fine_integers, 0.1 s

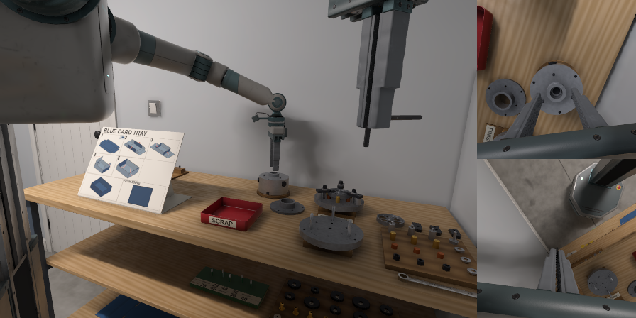R 426 -358 370, 0 0 -100, -6 100 0, 4. L 704 379 119, -1 0 -100, 32 95 0, 62. Base. Camera 167 -599 390, 35 91 -21, 93 -36 1
42597,-35830,37034,1012,-31365,33,437,70364,37932,11921,-5100,-30940,30,6159,0,0,0

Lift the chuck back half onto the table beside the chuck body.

42571,-35828,37063,1011,-31369,52,0,70391,37900,11518,-5104,-30972,-16,6159,4,5,6
